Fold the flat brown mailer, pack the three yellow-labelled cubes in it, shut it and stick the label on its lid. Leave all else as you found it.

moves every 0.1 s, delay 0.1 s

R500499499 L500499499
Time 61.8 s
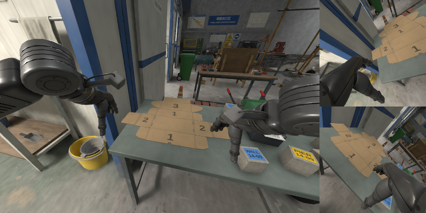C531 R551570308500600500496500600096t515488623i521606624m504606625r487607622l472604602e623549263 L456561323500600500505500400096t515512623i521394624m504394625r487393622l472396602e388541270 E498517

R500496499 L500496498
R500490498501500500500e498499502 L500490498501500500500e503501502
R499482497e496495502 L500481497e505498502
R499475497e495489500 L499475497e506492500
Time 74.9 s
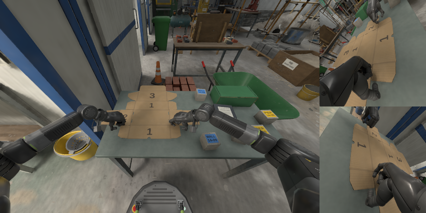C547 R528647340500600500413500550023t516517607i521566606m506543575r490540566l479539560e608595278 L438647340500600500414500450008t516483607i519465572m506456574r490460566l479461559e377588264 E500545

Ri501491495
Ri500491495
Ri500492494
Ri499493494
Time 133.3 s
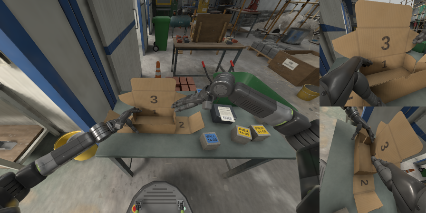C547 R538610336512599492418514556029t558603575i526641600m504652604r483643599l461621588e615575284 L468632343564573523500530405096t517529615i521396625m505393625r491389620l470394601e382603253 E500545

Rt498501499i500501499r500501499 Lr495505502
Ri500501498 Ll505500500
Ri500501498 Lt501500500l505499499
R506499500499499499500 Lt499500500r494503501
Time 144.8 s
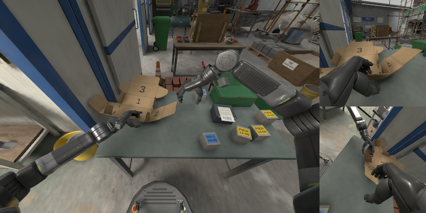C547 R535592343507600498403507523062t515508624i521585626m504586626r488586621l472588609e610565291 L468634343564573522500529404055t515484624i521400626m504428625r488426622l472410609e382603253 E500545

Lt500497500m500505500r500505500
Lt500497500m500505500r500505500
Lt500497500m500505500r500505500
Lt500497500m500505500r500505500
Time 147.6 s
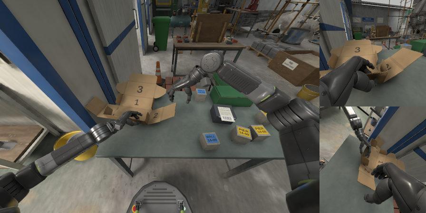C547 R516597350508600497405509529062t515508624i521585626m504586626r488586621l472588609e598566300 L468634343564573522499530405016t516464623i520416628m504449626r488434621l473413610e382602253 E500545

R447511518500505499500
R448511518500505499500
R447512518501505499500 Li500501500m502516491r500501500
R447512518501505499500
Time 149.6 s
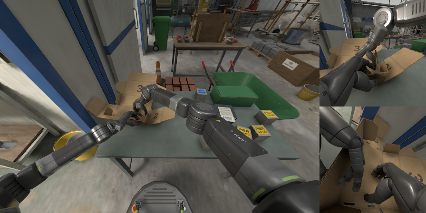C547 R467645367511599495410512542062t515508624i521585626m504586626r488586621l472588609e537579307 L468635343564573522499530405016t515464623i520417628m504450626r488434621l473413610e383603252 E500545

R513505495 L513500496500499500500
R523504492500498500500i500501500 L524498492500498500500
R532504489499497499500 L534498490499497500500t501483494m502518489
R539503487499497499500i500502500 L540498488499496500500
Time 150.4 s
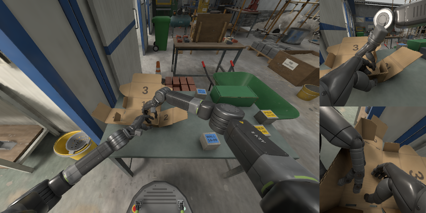C547 R487646361510599496408511537063t515508624i522586625m504587625r488586621l472588609e564582308 L491636336563573527506530405016t514464623i520417628m504450627r488434621l473413610e402622250 E500545

R540503487499497499500i499500500 L540498488500497500500
R540504487499497498500 L540498487499496500500
R540503487499497498500i499499500 L540498487499496500500t501481493i500501500r500502500
R540503487500497498500i499498500 L540498487500497500500e541515495
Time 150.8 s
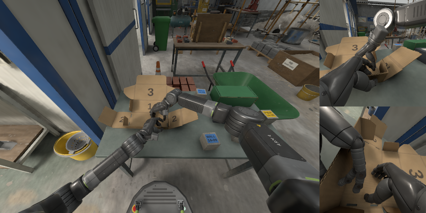C547 R501646356510599497406510532063t515508624i522587625m504585625r488586621l472588609e579583304 L506636332561574530510529405016t514464623i520418627m504450626r488436621l473413610e418630249 E500545

R540503487499497498500 L540499487500497500500e540512495
R539503487499497498500 L539499487500497500500e540510494
R538503487499497498500 L538499488499497499500e541509493
R533503489500497498500i498497500m500501500 L533498489499497499500e536506493
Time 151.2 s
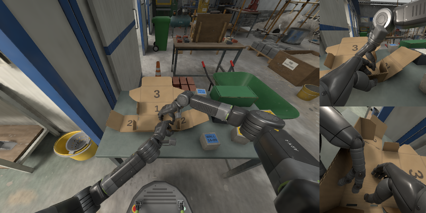C547 R515646352510599497405510528063t515508624i521587625m504585625r488586621l472588609e591582299 L521636328560573532514530406015t514464623i520419627m504450626r488437621l473413610e433634247 E500545

R526503491 L525498492e528503495
R516507495499499498500 L515498494500498500500e516501497
R508513497 L505500497500499500500m502520487r500499500e507501499
R503514498i499498501 Le502500499
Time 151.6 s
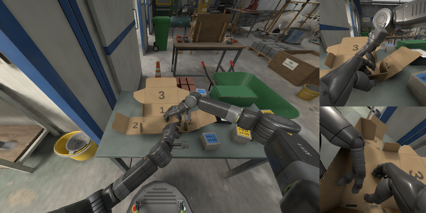C547 R521646350509600498404510526061t515508624i521585625m504584625r488586621l472588609e596582296 L528636326559574534517530406015t514464623i520419627m504450626r488437621l473413610e441635246 E500545

Rm500502501
R504513498 Lr500501500
Rm500503501
Ri500501501
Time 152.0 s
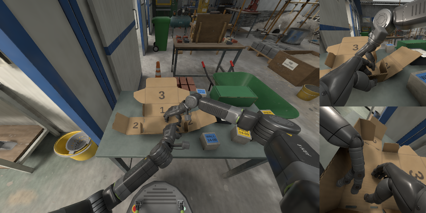C547 R521646351508600498404508526061t515508624i521584625m504584625r488586621l472588609e596583296 L528636326559573534517530406015t514464623i520419627m504450626r488437621l473413610e441635246 E500545

Rm500504501 Lt501488496m501513493
L499497500t500497499m500503498l500499500
Ri500501501m499504501 L499497499t500501500i500499500m500499500r500499500
Ri500502501 L499497499t500501500i500498500m499499500r500498500l500498500
Rm499504501 Lt501501500i500497501m500498500r500497500l500498499
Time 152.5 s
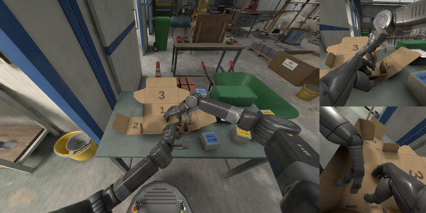C547 R521646351508600498404508527062t515508624i521584626m504585625r488586621l472588609e596583297 L528635326559573534517530406020t513467624i520417627m504448627r488436621l473412610e441635246 E500545

Ri500502500 L499499501t501502500i500497501r500496500l500498499
L499500501t501510500i500492500m500492499r500490500l500492497
L499499500t502518500i500486498m500488499r500489501l500493497
Ri500502500m499504501 L499497498t502518500i500486498m500484500r500491501l499493498
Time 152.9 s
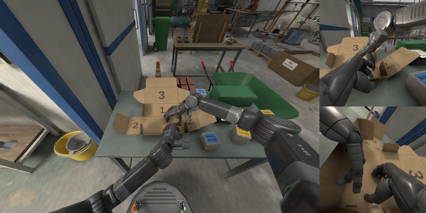C547 R521646351508600498404508527062t515508624i521585625m504585625r488586621l472588609e597583297 L528635325559573534517530406038t514477624i520408628m504440626r488426621l474409608e441635245 E500545

L499490492t501508500m500485499l499495498
L500484486t500501500m500487499l499497499
Ri500503500 L500478481t500498500i501500499
L497476481i501498499l500502501
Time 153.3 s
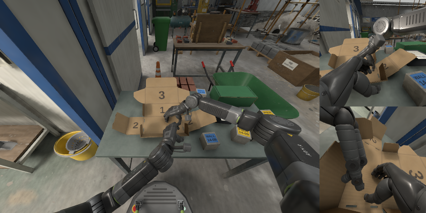C547 R521646351508600498404508526062t515508624i521585625m504585625r488586621l472588609e597583297 L528630320559573534517530406058t515485624i521402627m504423625r488422622l472405607e442635243 E500545

L489472483i500501499l500503501e497501498
L480470486i500497498l500504501
L472467489i500500498l500504501
Ri501503501 L472470492l500503501
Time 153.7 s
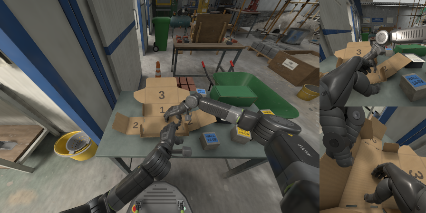C547 R521646351508600498404508526062t515508624i521585625m504586625r488586621l472588609e597583297 L520616313559573534517530406056t515484624i521405627m504422625r488422622l472410608e440635242 E500545

L482481496i500504498l500503501
Li500505499l500504501
Li500505500l500504500
Rm500504501 L500500502i500504500l500504500
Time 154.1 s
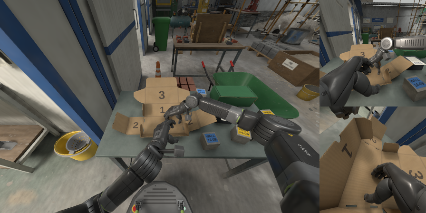C547 R521646351508600498404508527062t515508624i521585626m504586625r488586621l472588609e597583297 L517613312559573534517530406053t515484624i521410625m504422625r488422622l472415609e439635243 E500545

Rm500503501 Li500504500l500504500
Li500505500l500504500
L499500502i500505500
Rm500502501 L499501504i500504500
Ri500504500 Li500504500
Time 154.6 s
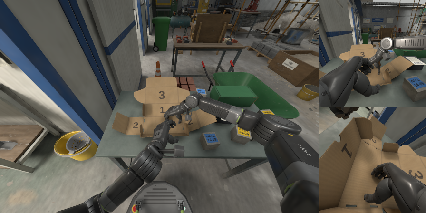C547 R521646351508600498404508527063t515508624i521585626m504587625r488586621l472588609e597583297 L517613312559573534517530406050t515484624i521417625m504422625r488422622l472420609e439635243 E500545

Li500504500
Ri499504500m500501501 L499500502i500504500
hold
hold
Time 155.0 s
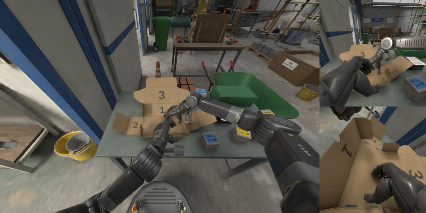C547 R521646351508600498404508527063t515508624i521585625m504587625r488586621l472588609e597583297 L517613312559573534517530406047t515484624i521422625m504422625r488422622l472420609e439635243 E500545

L499500502
Rm500500501 Lt500505501i500494501m500508497r500503499
Lt500515501i498485501m501525482r500519490l502512499
Lt500522500i496480500m502532463r501533472l505531487
Lt500521498i495483498m502522458r502530455l506539466
Ri499505500 Lt500514497i497488497m501507474r502515458l504525456
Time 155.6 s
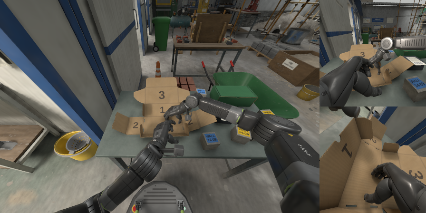C547 R521646351508600498404508527063t515508624i521585625m504587625r488586621l472588609e597583297 L517613312559573534517530406063t515506625i517401626m506455588r489456591l478453594e439635243 E500545

Rm501499502 Lt500506498m500502490r501504475l501508468
Lm500501495l500501488
Lt500501500r500500498l501500498
Lr500500499l501500498
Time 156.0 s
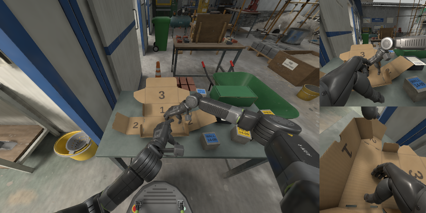C547 R521646351508600499404508527063t515508624i521586625m504586625r488586621l472588609e597583296 L517613312559573534517530406072t515512623i516395624m506457575r490460567l479462563e439635243 E500545

hold
Ll500500498
hold
hold
Ri499502500m500500501 Ll500499499
hold
hold
Ri500501500
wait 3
Ri500500501m501500501
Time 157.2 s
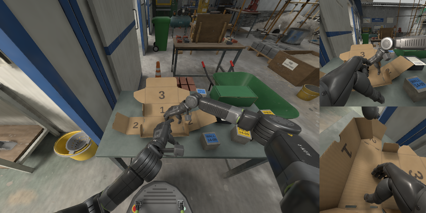C547 R521646351508600499404508527063t515508624i521587626m504586625r488586621l472588609e597583296 L517613312559573534517530406072t515512623i516395624m506457575r490460566l479461560e439635243 E500545

hold
hold
hold
Ri500499500
hold
hold
Rm500500501
Ri499498500
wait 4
Ri500498501
hold
Ri500497501
Rm500501501
hold
hold
Ri500497500
hold
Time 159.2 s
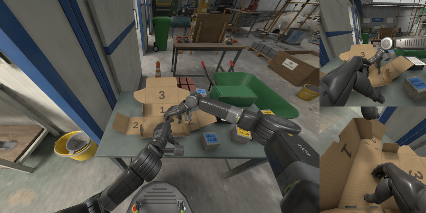C547 R521646351508600498404508527062t515508624i521586625m504585625r488586621l472588609e597583296 L517613312559573534517530406072t515512623i516395624m506457575r490460566l479461560e439635243 E500545

hold
Ri500496500m500502501
hold
hold
hold
Ri500496501
hold
Rm500503502
hold
Rm500503501
Ri500495500
hold
hold
hold
Rm500504501
hold
hold
hold
Ri500494501
hold
hold
Rm500504501
hold
hold
Ri500493500m500505501
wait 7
Ri500492500
hold
hold
Rm500506501
hold
hold
hold
hold
hold
Rm500507501
Ri500491500
hold
hold
hold
hold
hold
hold
Rm500508501
hold
L498500502500501501500t500493502i499509502
Ri500490500 L493500505501506504500t500487502i499515502
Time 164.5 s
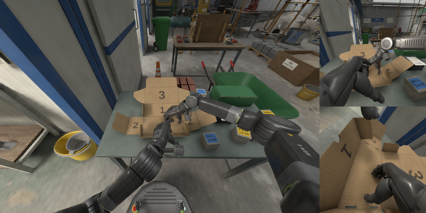C547 R521646351508600498404508527062t515508624i521586625m504585625r488586621l472588609e597583296 L517613312559573534517530406071t515512623i516395624m506457575r490460566l479461560e438635243 E500545

L487500508503512508500t500485501i500516501
L483499509504516510500t500489500i500512500
L481499509504517511500t500491499i500511500e456483531
L482499509504517511500t500489500i500512500
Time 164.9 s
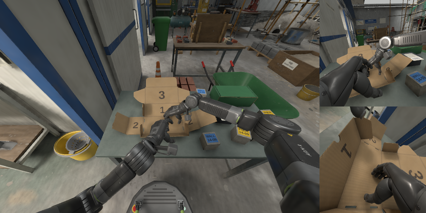C547 R521646351508600498404508527062t515508624i521586625m504585625r488586621l472588609e597583296 L512613314556578527498534406045t515496625i515414625m506457575r490460566l479461560e425631253 E500545

L482500509503517511500t500488500i500512500
L483500508503517511500t500489500i500512500
Ri500490500 L483500508504517511500t500491500i500511500
L483499509504517511500t500491500i500506500
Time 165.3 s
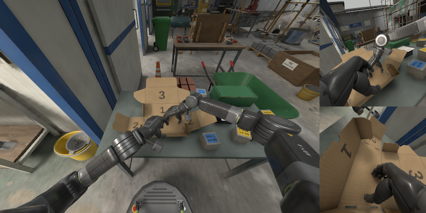C547 R521646351508600498404508527062t515508624i521586625m504585625r488586621l472588609e597583296 L505613317549585519471537411024t515482625i515429626m506457575r490460566l479461560e410622262 E500545

L483499509504517511500t500490500i500504500
Rm499508502 L483500508503516510500t501495499i501509498m500499499l500500499
Ri500490501 L483500508503516511500t500499500i500502500m500499500l501500500
Rm499509502 L484500508504516511500t500498499i500502499
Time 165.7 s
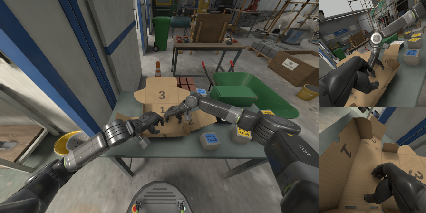C547 R521646351508600498404508527062t515508624i521585625m504585625r488586621l472588609e597583296 L497614320538591514445534424011t515473624i516439625m506456574r490460566l479461559e398611269 E500545

Ri500490500 L484499508504517511500t501489497i501508497m500500498r500500498l500500499
L484500508503517510500t500498500i500498500m500501500r500500501l500501500
L483500508503517511500m500500501r500500501
Rm500509501 L484500508504517511500i499493502m500500501l500500501
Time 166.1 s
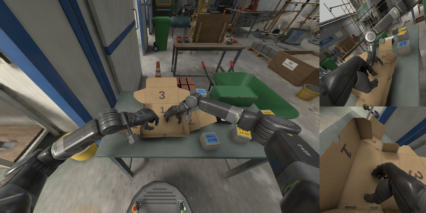C547 R521646351508600499404508527061t515508624i521582626m504585625r488586621l472588609e597583296 L490614322527596511424528441007t515469624i516438625m506457574r490460566l479461559e391600274 E500545

Ri500494500 L484500508504517511500
Ri500495500 L484500507504517511500
L483500507504517511500
Ri500496500 L484500507504516511500
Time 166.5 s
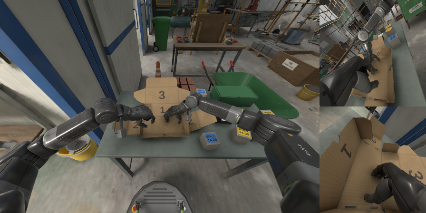C547 R521646351508600499404508527061t515508624i521582626m504586625r488586621l472588609e597583296 L484614325516598512411520459010t515471624i515435625m506456574r490460566l479461560e387592277 E500545

Rm499509501 L484500507503516511500
Ri499497500 L485501507503516510500
L485503507503516510500
Ri500498500 L487509506503513509500
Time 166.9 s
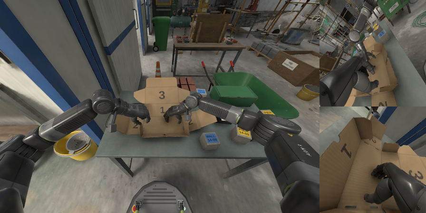C547 R521646351508600498404508527061t515508624i521583625m504586625r488586621l472588609e597583296 L477614327505599514402508480010t515471624i515435625m506456574r490460566l479461560e387587280 E500545

L490514505503510507500
Ri500498501m500508502 L495523503502506504500
Ri500499501 L498529501
Rm500507502 L500531500500501501500
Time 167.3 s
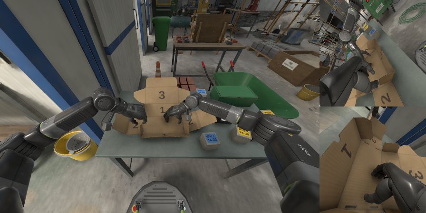C547 R521646351508600498404508527062t515508624i521583625m504586625r488586621l472588609e597583296 L473621329499598517400500493010t515471624i515435625m506456574r490460566l479461560e387589279 E500545

L500526501
Ri499500500 L501516501
hold
Ri500501500 L500501501
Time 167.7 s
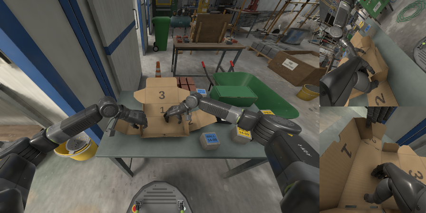C547 R521646351508600498404508527062t515508624i521583626m504587625r488586621l472588609e597583296 L473629329499598518400500493010t515471624i515435625m506456574r490460566l479461560e388592277 E500545

Rm500506502 L500500501
Ri500502500
hold
Ri499502500
Ri499503500m499505502 L501500501
hold
L501500501
Ri500504500
Rm500504502
hold
Ri500505500 Lt500495500i500504500
hold
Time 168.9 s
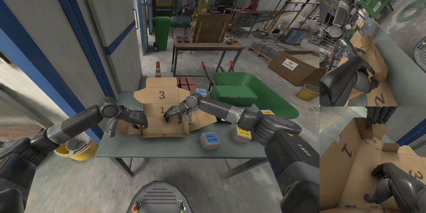C547 R521646351508600499404508527062t515508624i521584625m504587625r488586621l472588609e597583296 L473630329499598518400500493010t515471624i515436625m506456574r490460566l479461560e388592278 E500545

Rm500503502 Li500505500
Ri499506500 Lt500496500i501505500
Li501505500
Lt500496500i501505500
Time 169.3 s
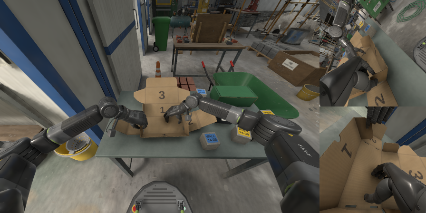C547 R521646351508600499404508527062t515508624i521584625m504587625r488586621l472588609e597583296 L473630329499598518400500493001t515465624i516442626m506457574r490460566l479461560e388592278 E500545

Rm500502502 Lt500496500i500505500
Ri500506500 Lt499496500i500505500
hold
Lt501491497i502510496m500500499r500500498l500500499
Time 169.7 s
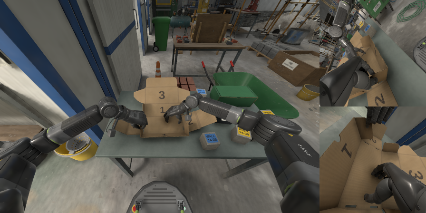C547 R521646351508600499404508527063t515508624i521585625m504587625r488586621l472588609e597583296 L473629329499598518400500493000t515462625i516446626m506457574r490460566l479461560e388592278 E500545

Rm500501502 Lt503480491i504520490m500500497r500500497l501500497
Ri500507500 Lt504473486i506526485r500500497
Lt503474487i505526486m500500497r500500497l501499497
Lt503474488m500500497r500500497
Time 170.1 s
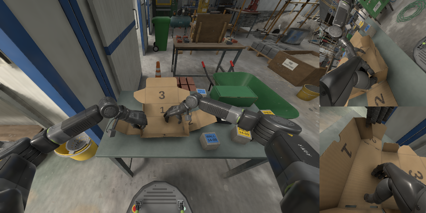C547 R521646351508600499404508527063t515508624i521585625m504587625r488586621l472588609e597583296 L473630329499598517400500493000t516460623i517448625m506456571r490460563l479461557e387592277 E500545

Rm499500502 Lm500500497r500500497l500500498
Lm500500497r500500497l500500498
L500499501
Ri500508500 Lm500500497r500499497l500499498
Rm499499502 L500500506497500500500
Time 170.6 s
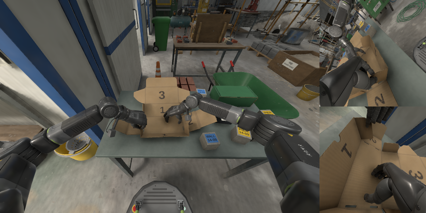C547 R521646351508600499404508526062t515508624i521585625m504587625r488586621l472588609e597583296 L473630329499598518400500493000t516460624i517448625m506456567r490460559l479460554e388592277 E500545

L499502516492500500500m500500497l500499498
L499505524487500499500r500499499
Rm500499502 L499507527485500499500
R504514498 L499510526484500499500m500499499r499499499l500499499
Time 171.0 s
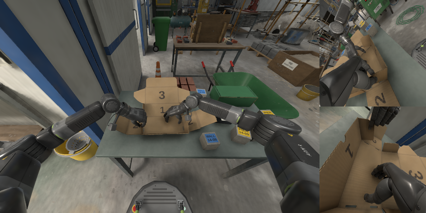C547 R521646351508600499404508527063t515508624i521586626m504587625r488586621l472588609e597583296 L473630334500600506400500493000t516460624i517448625m506456564r490459557l478459552e393592284 E500545

Rm500498502 L499513525484500500500
Rm500498501 L500512519487500500500
L500508510r500498499
hold
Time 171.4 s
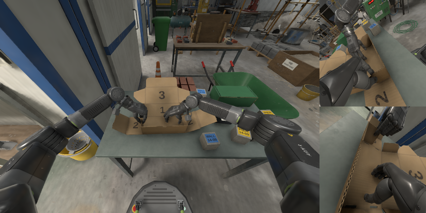C547 R521646351508600499404508526063t515508624i521586626m504586625r488586621l472588609e597583296 L473633342501599486400500493000t516460624i517448625m506455563r490458556l478458551e401592290 E500545

hold
R503500497t500497500i500510499m500501501r500504500l501501500
R499486496t500491500i500517498m500508501r500509500l501506499e500487506
R485472493498499496500t500486500i500518498m500515501r500514500l500509497e495482510
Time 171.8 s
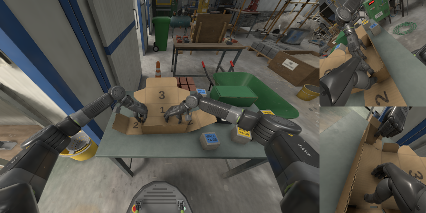C547 R522645349510599497404510526073t515505625i521596625m504589626r488590622l473590609e597581296 L473633341501599486400500493000t516460624i517448625m506455563r490457556l478458551e401592289 E500545

R469461491500498498500t500484499i500508500m500518499r500515500l500512495e488481514
R460460487500497499500t500488498i500502500r500509500l499511495e481483516
R460462487i500499500m500505499r500506500
R470471488499503498500i500501500
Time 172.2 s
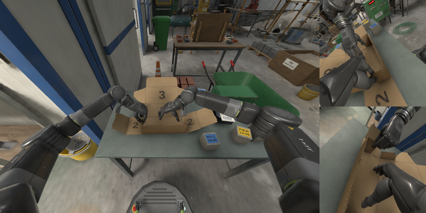C547 R509630345512599497404512524096t515488623i521603625m504607626r488605622l472603603e592574302 L473634341501599486400500493000t516460624i517448625m506455563r490457556l478458551e401592289 E500545

R481480489498509497500
R493490489497513496500
R499494490496516496500
R502497490496517496500
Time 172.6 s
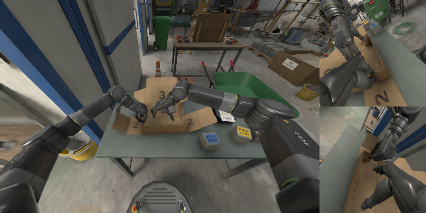C547 R504625342515599493408517535096t515487623i521606624m504607626r488607622l472603603e589571304 L473634341501599486400500493000t516460624i517448625m506455563r490457556l478458551e401592289 E500545

R503499490496518495500
R504500490496518495500
R505499491496518495500
R505499491496518495500
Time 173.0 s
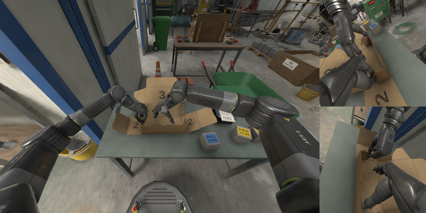C547 R505625338519597483420525555096t515487623i521606624m504607626r488607622l472603603e589569304 L473634341501599486400500493000t516460624i517448625m506455563r490457556l478458551e401592289 E500545

R505499490496519495500e497493503
R504499490496519495500
R505499490496518495500
R505501491496517495500
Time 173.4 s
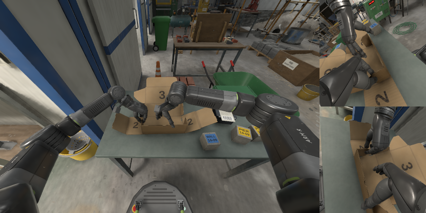C547 R507624334519594473439533572096t515487623i521606624m504607626r488607622l472603603e588567305 L473633341501599486400500493000t516460624i517448625m506455563r490457556l478458551e401592289 E500545

R504503492496515495500
R503507494497512496500
R503510497497509497500
R502515499498506498500
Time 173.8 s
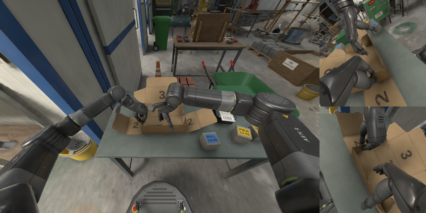C547 R508626331519592465455540580096t515487623i521606624m504607626r488607622l472603603e586568306 L473633341501599486400500493000t516460624i517448625m506455563r490457556l478458551e401592289 E500545

R500518502498502499500
R499521502498500499500
R500521503
R501519503
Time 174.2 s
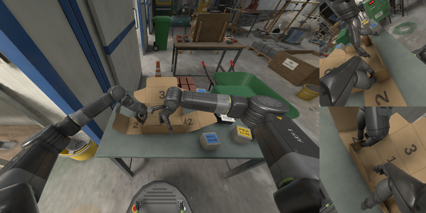C547 R508633332520590461459543580096t515487623i521606624m504607626r488607622l472603603e584572306 L473633341501599486400500493000t516460624i517448625m506455563r490457556l478458551e401592289 E500545

R501518502500500500500
R500515501
R500514499
R500512498500500500500
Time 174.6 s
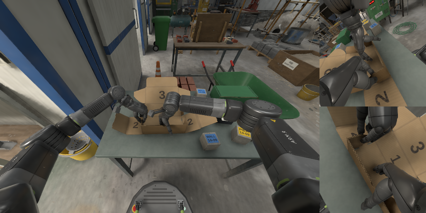C547 R508641333520590462459543580096t515487623i521606624m504605625r488607622l472603603e583575305 L473633341501599486400500493000t516460624i517448625m506455563r490457556l478458551e401592289 E500545

R501514496
R502513495t500501500m501503500
Rm501505500
Rt500503501m502506501
